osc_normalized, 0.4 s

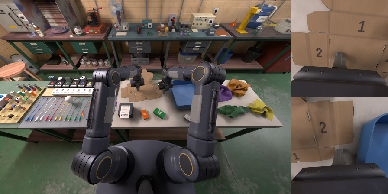R 578 -161 25, 1 0 -100, 19 -98 0, 0. L 614 67 14, 2 -1 -100, 19 -98 1, 0. Base. Head 0 54. Camera 44 -1 690, 59 0 -81, 0 -100 0

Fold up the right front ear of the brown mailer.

[-0.016, 0.031, -0.059, 0.000, 0.000, 0.000, 0.97, 0.000, 0.000, 0.000, 0.000, 0.000, 0.000, 0.99, 0.000, 0.000, 0.000, 0.000, 0.000]
